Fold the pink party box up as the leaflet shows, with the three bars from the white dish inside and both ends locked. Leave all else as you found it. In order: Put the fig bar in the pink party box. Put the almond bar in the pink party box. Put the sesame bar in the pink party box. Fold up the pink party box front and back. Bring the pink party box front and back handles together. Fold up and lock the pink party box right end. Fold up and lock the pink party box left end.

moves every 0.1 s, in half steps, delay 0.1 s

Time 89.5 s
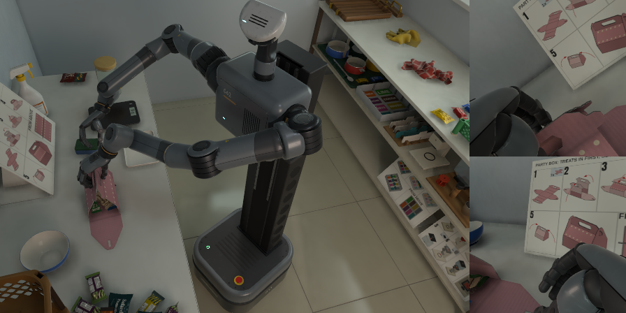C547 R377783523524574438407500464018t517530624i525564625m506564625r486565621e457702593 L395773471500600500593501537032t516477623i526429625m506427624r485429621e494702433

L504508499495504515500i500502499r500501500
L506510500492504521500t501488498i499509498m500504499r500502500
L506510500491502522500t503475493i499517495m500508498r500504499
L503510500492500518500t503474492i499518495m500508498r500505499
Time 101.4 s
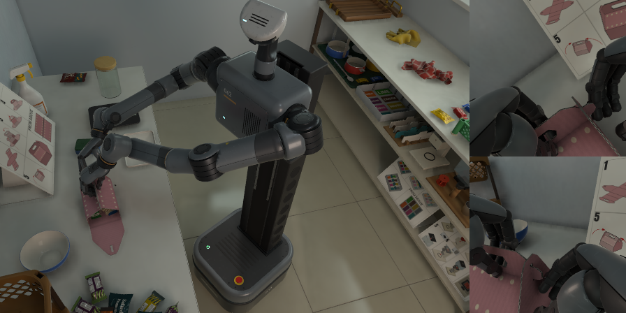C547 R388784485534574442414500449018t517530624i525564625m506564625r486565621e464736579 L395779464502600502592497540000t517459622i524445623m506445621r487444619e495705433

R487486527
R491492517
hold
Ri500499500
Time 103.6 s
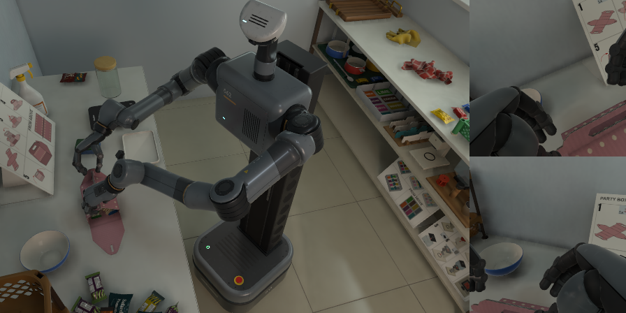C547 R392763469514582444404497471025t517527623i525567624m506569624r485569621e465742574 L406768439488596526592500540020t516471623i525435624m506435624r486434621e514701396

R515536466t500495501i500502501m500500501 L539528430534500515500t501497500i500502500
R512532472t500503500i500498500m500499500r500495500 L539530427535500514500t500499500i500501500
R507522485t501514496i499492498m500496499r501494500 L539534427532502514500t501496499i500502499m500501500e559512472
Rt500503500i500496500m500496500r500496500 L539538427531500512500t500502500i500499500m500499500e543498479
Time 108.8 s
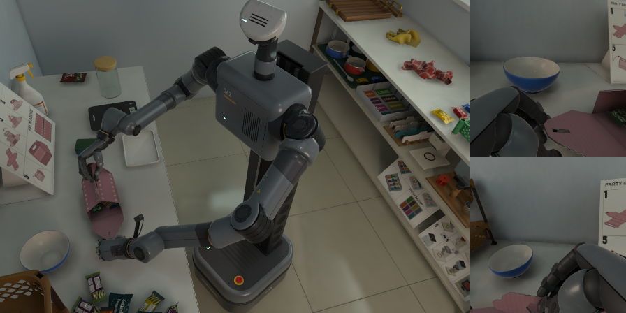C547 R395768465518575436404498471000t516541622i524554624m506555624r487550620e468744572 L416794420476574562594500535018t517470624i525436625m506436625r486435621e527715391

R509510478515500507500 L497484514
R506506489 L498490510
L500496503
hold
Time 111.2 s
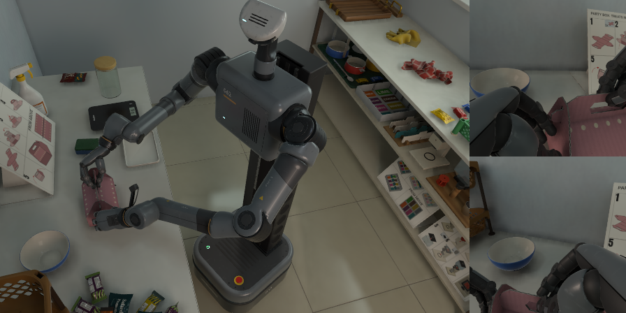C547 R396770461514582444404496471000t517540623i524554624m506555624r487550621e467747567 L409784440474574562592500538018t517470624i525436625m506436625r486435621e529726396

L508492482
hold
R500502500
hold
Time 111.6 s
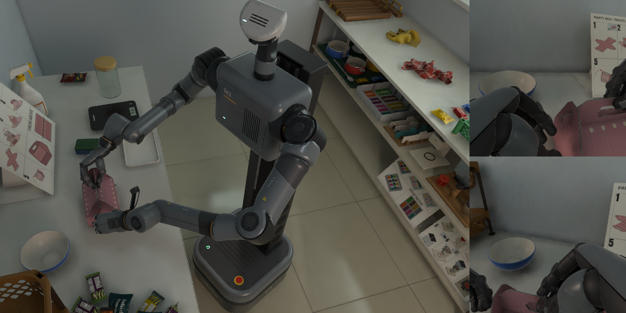C547 R397770460514581444404496471000t518540623i524554624m506555624r487550621e467747567 L411782436474574562593501538018t517470624i525436625m506436625r486435621e531724394

Rt505527487i498481491m500492496r500497499 L501498499t500502500i500498500m500498500r500498500
Rt502510497i499493498m500497499r500499500 L507494496t500508500i501493500m500493500r499493500
Rt500499500i500501500m500501500r500501500 L512488492500502500500t500513500i501488500m500487500r499488500
Rt500499500i500501500r500501500 L517482489t500514500i501487500m500486500r499488500e511474476
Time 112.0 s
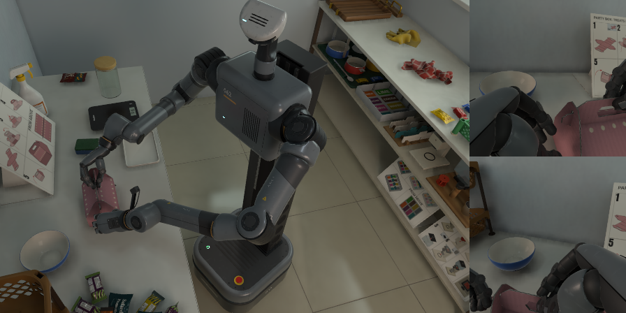C547 R396770461514581444404496471000t517540623i524554624m506555624r487550621e467747567 L411782436474574562593500538020t517471624i525435625m506435625r486434621e531724393

Rt500499500i500502500m500502500r500502499 L522476488500504500500t500500499i500501500m500501500r500501500e515468472
R500498500t500498500i500502500m500502500r500503500 L527472485500506500500t500501500i500499500m500500499r500499500
Rt500494500i501506500m500506500r500505500 L532468481t500504500i500496500m500496499r500495500
Rt500487500i501511500m500511500r498517500 L536464477501504499500t500513500i501487500m500487499r499487500
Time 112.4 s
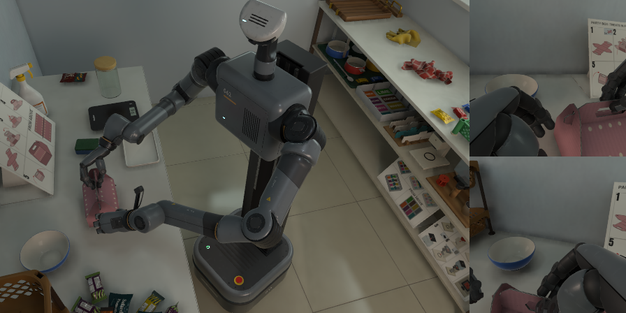C547 R397771461514582444404497471003t517537623i524557625m506557624r487553621e467747567 L416777433476574562594501535037t517480624i526427625m506427625r485427621e534718388

R500494500t500496500i500503500m500502500r499508500 L539462474t500515500i501486500m500485500r499485500
R497482508t500495500i500505500m500504500r499509500 L536464474i501490500r499490500
R492470518t500493500i501507500m500507500r499508500 L533468477
R486456532t500487500i501514500m500514500r499514500e485472528 L529472481
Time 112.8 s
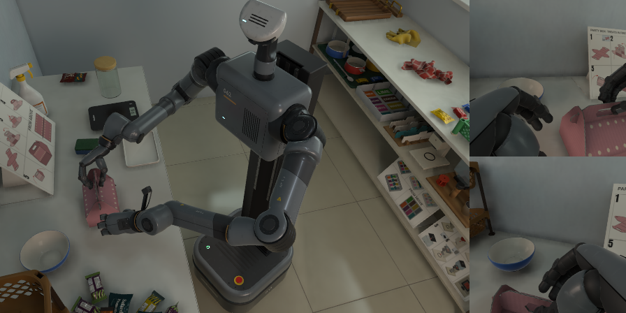C547 R396769461514582444404496471017t517530623i525563625m506563624r486564621e466746568 L424769428477574563594500534066t517495624i527412625m506412625r484411621e542710381

R479446545t500498500i500501500m500502500r500501500 L524478485
R466454563t500497500i500502500m500503500r500502500 L519482488
R456468575t500494500i500505500m500505500r500505500 L514486489
R453480575t499487500i501514500m500513500r499513500 L509492495
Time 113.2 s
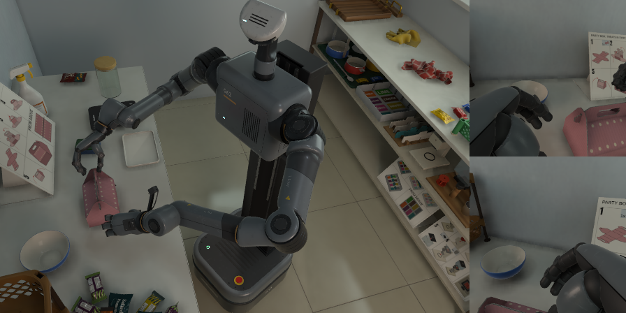C547 R392759471514582444404496471031t517523623i526570625m506571624r485571621e464740575 L430764424477574563594500534070t516497624i527411625m506410625r484410621e547705378

R457486568t500483500i502517500m500517500r498517500 L501496499
R466492554t500487500i501513500r499513500
R475494540
R487496521
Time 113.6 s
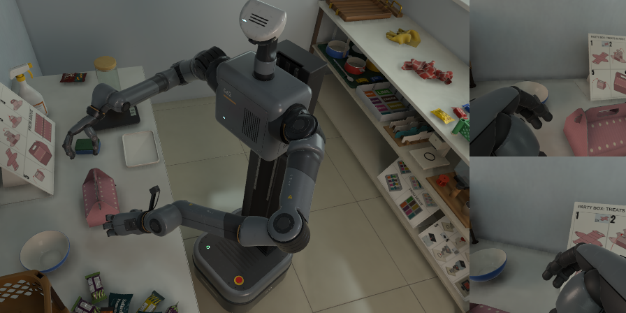C547 R383756485514581444404496471064t517507623i527587625m506587624r484587621e464733582 L430763424477574563594500534070t516497624i527411625m506410625r484410621e548704377

hold
Rt500499500
hold
hold
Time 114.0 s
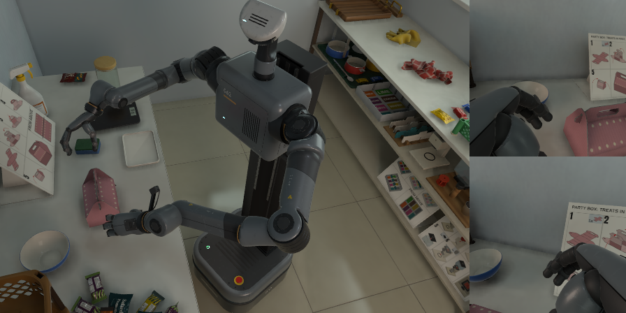C547 R381755488514581444404496471069t517504623i527590625m506590624r484590621e464731583 L430763424478574563594500534070t516497624i527411625m506410624r484410621e548704378

hold
hold
hold
hold
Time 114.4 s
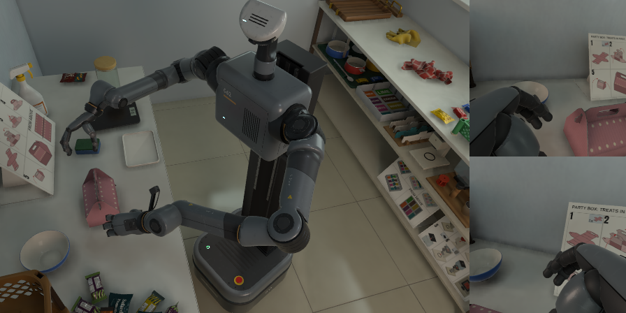C547 R381755488514581444404496471070t517503623i527590625m506590624r484590621e464732583 L430763424478574563594500534070t516497624i527411625m506410625r484410621e548704378

hold
hold
hold
hold
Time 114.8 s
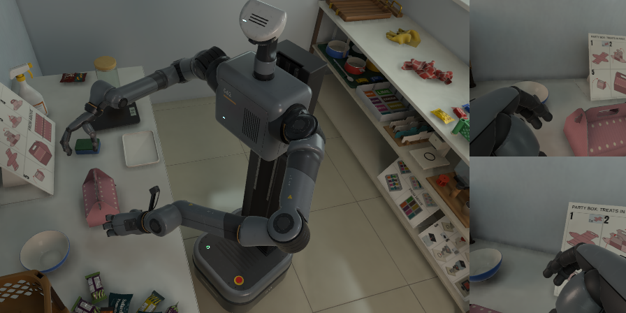C547 R381755488514581444404496471070t517503623i527590625m506590624r484590621e464732583 L430763424478574563594500534070t516497624i527411625m506410625r484410621e548704378

done
